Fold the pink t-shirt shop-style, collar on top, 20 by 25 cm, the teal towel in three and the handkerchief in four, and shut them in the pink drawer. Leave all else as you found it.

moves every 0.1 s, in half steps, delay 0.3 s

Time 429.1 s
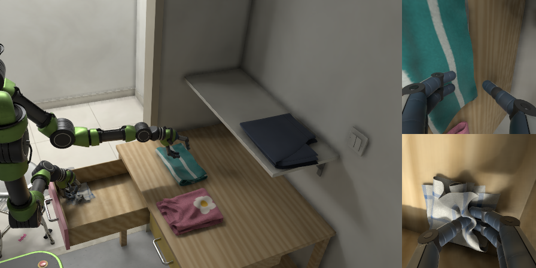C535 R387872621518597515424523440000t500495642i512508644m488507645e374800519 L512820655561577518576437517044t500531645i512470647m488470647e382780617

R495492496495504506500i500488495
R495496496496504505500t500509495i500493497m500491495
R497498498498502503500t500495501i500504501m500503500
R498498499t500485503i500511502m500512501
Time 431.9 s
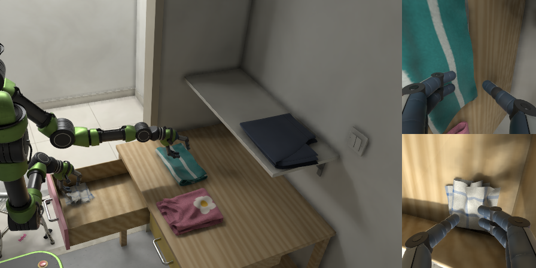C535 R388857620526595518422532446030t500476645i512523647m488523647e374800517 L512820655561577518576437517044t500531645i512470647m488470647e382780617

R502490497
hold
hold
hold
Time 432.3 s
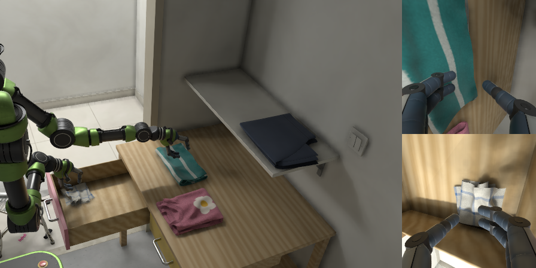C535 R390853620531593521423537449030t500476645i512523647m488523647e374800515 L512820655561577518576437517044t500531645i512470647m488470647e382780617

R504504495500502500500
R507510490499504502500m500501500
R513514487498504503500
R513516487496504505500t500499500i500501500
R513516487495504506500
R511518486495504506500t500499500i500501500m500501500
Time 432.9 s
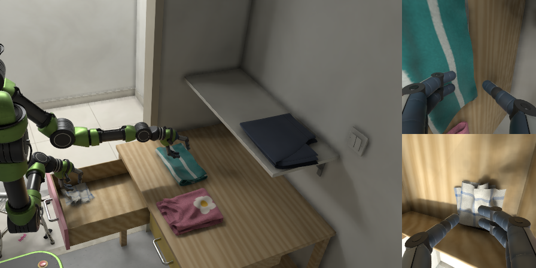C535 R391854619531593520422537449030t500476645i512523647m488523647e374801514 L512820655561577518576437517044t500531645i512470647m488470647e382780617

R512518484497504508500i500501500
R513520487498504506500
R511520489497506508500
R510520490495506506500t500499500i500501500m500501500
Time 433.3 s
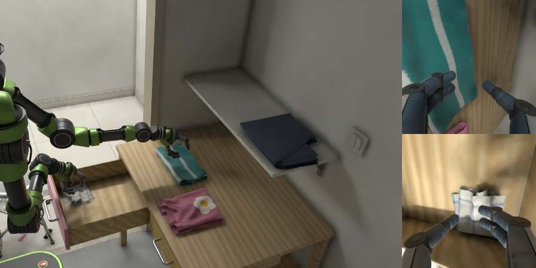C535 R393857617528595517420533450032t500475646i512524647m488524647e375801514 L512820655561577518576437517044t500531645i512470647m488470647e382780617

R508518493495506506500
R504520495495504506500
R502520497494504511500
R503520500493502512500
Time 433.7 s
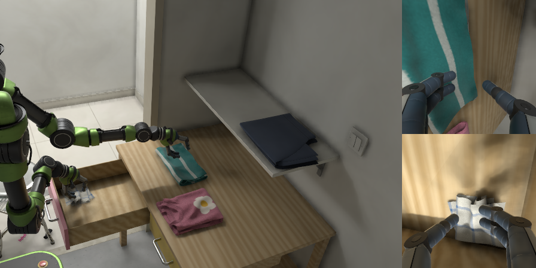C535 R395861615524596514417528452033t500474646i512525647m488524647e375801513 L512820655561577518576437517044t500531645i512470647m488470647e382780617

R503520500493502515500
R503520500493500515500
R503518500493502515500
R502518501492502514500
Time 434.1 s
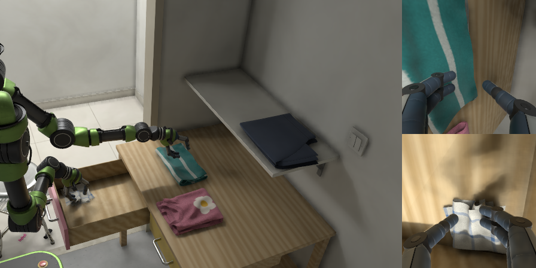C535 R396865614518598510414521454034t500474646i512525647m488525647e375800515 L512820655561577518576437517044t500531645i512470647m488470647e382780617

R502516501492502514500
R500514500493500512500
R501512498494500511500
R501512498496500509500
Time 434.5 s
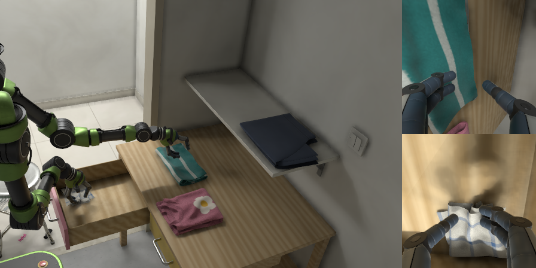C535 R396869614509599505412510454034t500474646i512525647m488525647e376800518 L512820655561577518576437517044t500531645i512470647m488470647e382780617

hold
Rm500501500
hold
hold
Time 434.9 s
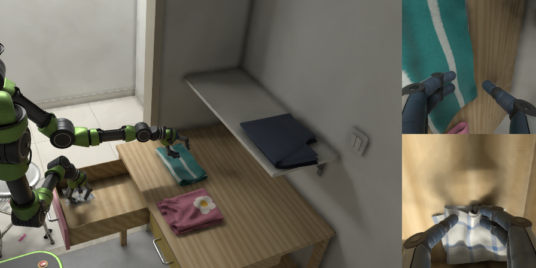C535 R397871614502600501411502454034t500474646i512525647m488524647e377799521 L512820655561577518576437517044t500531645i512470647m488470647e382780617

R500504497499500502500m500502500
R500504497498500503500
R501504498496500505500m500502501
hold
hold
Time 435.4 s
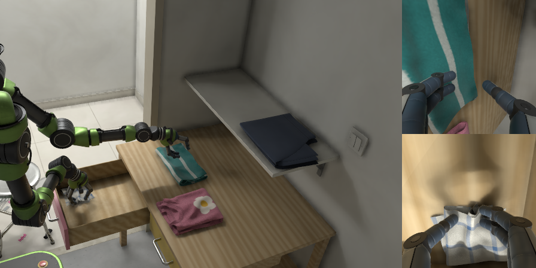C535 R397872614500600500411500454034t500474646i512525647m488524646e377799521 L512820655561577518576437517044t500531645i512470647m488470647e382780617

Rt500498501i500501500m500502501
hold
Rt500497501i500502500m500504501
R501504498t500496500m500504500
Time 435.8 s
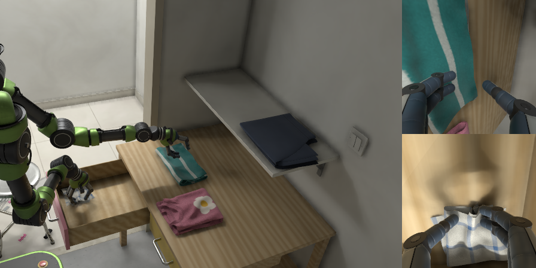C535 R397871615498600499411498454035t500474645i512526647m488526647e377799522 L512820655561577518576437517044t500531645i512470647m488470647e382780617

Rt500494500i500503499m500506500
R503504500t500493500
R503504500t500492501i500503500m500506500
R504504501t500492501m500505500
R504504501t500490501i500504500m500507500
R504504501t500490501i500504500m500506500
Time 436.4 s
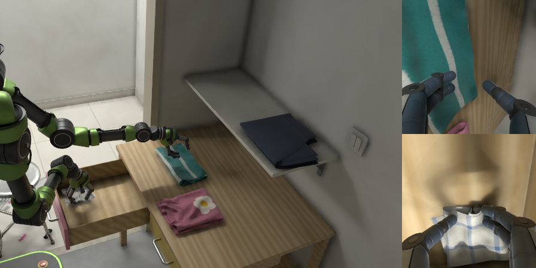C535 R397872615498600499411498454041t500471645i512529646m488530647e377799522 L512820655561577518576437517044t500531645i512470647m488470647e382780617

R504504501t500489501i500505500m500507500
R504504501t500490500i500504500m500506500
R507504500t500489500i500506500m500507500
R507504500t500490500m500506500
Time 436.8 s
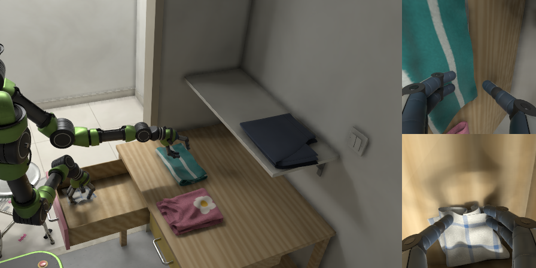C535 R398872615498600499411498454052t500465645i512532647m488536646e377799523 L512820655561577518576437517044t500531645i512470647m488470647e382780617

R507504500m500501500
Rt500497500i500499500
Rt500507500i500495500m500495500
Rt500515499i500490499m500490499
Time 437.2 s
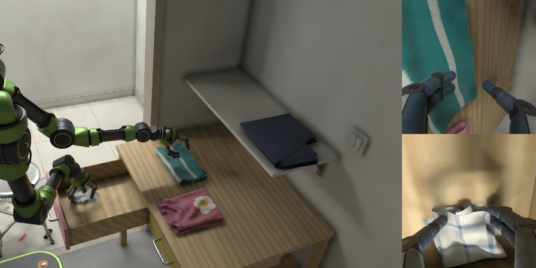C535 R399872616498600499411498454069t500455645i512538647m488543646e378799524 L512820655561577518576437517044t500531645i512470647m488470647e382780617

Rt500520498i500487498m500487499
hold
Rt500509499i500493499m500493499
Rt500503500i500495500m500495500
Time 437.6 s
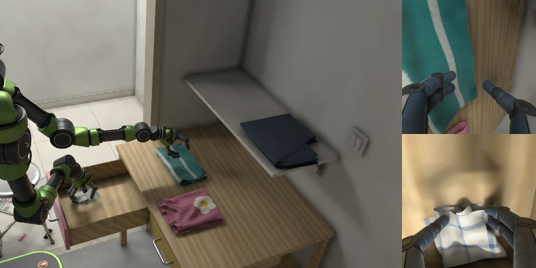C535 R400872616498600499411498454055t500462645i512532646m488536646e378799524 L512820655561577518576437517044t500531645i512470647m488470647e382780617

Rt500500501i500497501m500497500
Ri500499501m500499501
Rt500499502
hold
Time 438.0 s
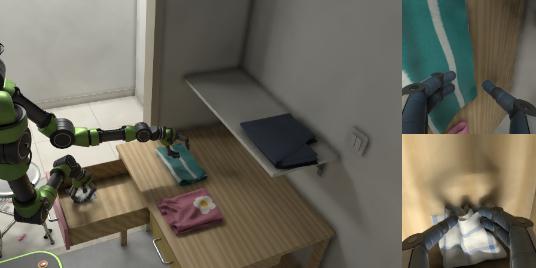C535 R400872616498600499411498454034t500474643i512523645m488527645e378799524 L512820655561577518576437517044t500531645i512470647m488470647e382780617

hold
Ri500500501
hold
R500502497
Ri500499500
R498500499
hold
R498498499
Rm500499500
Rt500498500i500501500m500500501
Rt500494501i500507501m500505501
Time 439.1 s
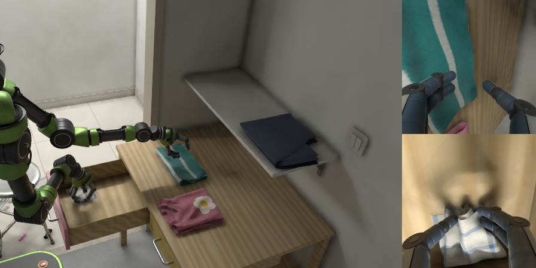C535 R400872616498600499411498454034t500473645i512522647m488527646e378799524 L512820655561577518576437517044t500531645i512470647m488470647e382780617

Rt500488500i500515500m500511500
Rt500487500i500517500m500512500
Rt500489500
Rt500492500
Ri500502500
Rt500496500
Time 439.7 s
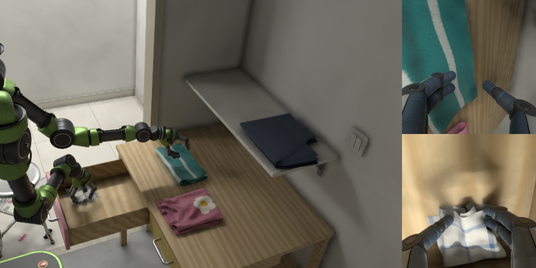C535 R400871616498600499411498454054t500464645i512534647m488535647e378799524 L512820655561577518576437517044t500531645i512470647m488470647e382780617

Rt500496500i500502500m500502500
hold
Rt500496500i500503500m500503500
Rt500498500
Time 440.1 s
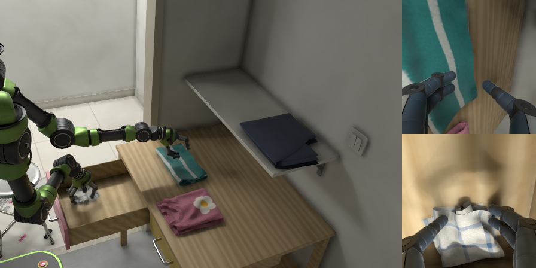C535 R400871616498600499411498454067t500455645i512540647m488540647e378799524 L512820655561577518576437517044t500531645i512470647m488470647e382780617

R500498497t500497500i500503500m500503500
Rt500498500
Rt500497500i500503500m500504500
Rt500499500m500503500
Rt500501500
Rt500502500
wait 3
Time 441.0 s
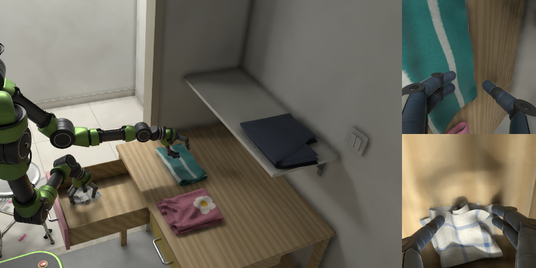C535 R400871616498600499411498454077t500452645i512545647m488546647e378799524 L512820655561577518576437517044t500531645i512470647m488470647e382780617

hold
R499498502t500502500i500499500m500499500
R500498503t500506500i500496500m500496500
R502498504t500503500i500498500m500498500
R503500502501500498500t500508500i500494500m500494500
Rt500502500i500499500m500499500
R502498501t500506500i500496500m500496500
Rt500507499i500494499m500495499
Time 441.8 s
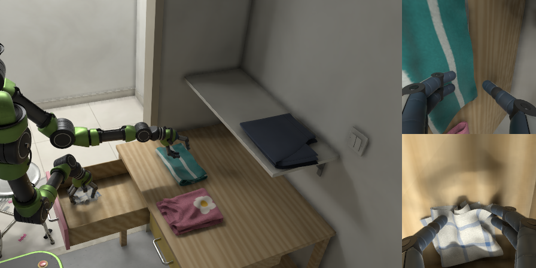C535 R400871616498600499411497454070t500456645i512543647m488544647e378799524 L512820655561577518576437517044t500531645i512470647m488470647e382780617

Rt500505500i500496500
R498500499501500498500t500503500i500496500m500496500
R498502499502500497500t500502500i500497500m500497500
R498502499504500495500t500501500
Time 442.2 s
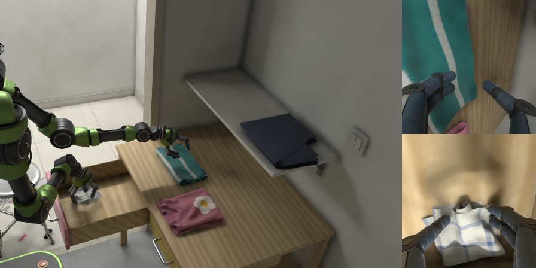C535 R400871617499600499411498454060t500462645i512539647m488540647e378799525 L512820655561577518576437517044t500531645i512470647m488470647e382780617

R498504499503500492500t500501500
hold
R498502499502500497500
Rt500498500i500501500m500501500
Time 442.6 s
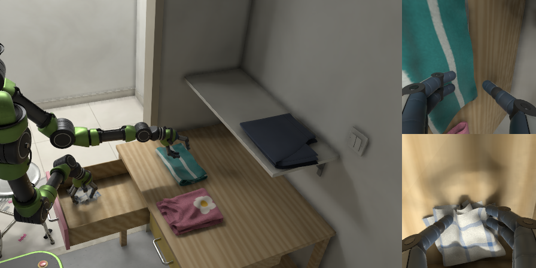C535 R400872617500600500411500454053t500465645i512535646m488535646e378799524 L512820655561577518576437517044t500531645i512470647m488470647e382780617

R501502498501500498500t500496500i500503500m500502500
Rt500491500i500509500m500508500
R501500498t500496501i500505501m500504501
R501500498t500492501i500510501m500510501
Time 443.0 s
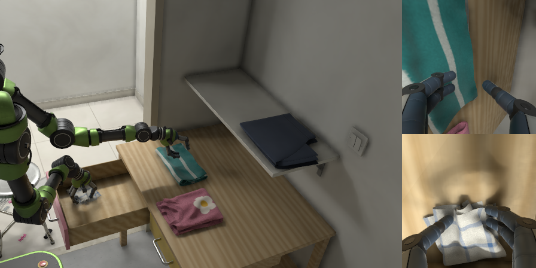C535 R400872617502600502411503454052t500465645i512534646m488535646e377799524 L512820655561577518576437517044t500531645i512470647m488470647e382780617

R503502500t500497500m500507501
R503502500t500494500i500511500m500510500
R503502500m500508500
R503502500500500497500t500495500i500510500m500510500
